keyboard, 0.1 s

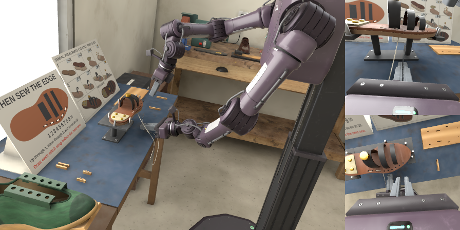R -15 477 1156, -30 95 9, 29 0 96, 10. L -37 614 1098, -91 26 33, 34 0 94, 1. Base. Camera 646, 6 44 89, 99 -14 0

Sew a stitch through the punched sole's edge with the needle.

R> a3 f5 s11 L> a4 w1 x1
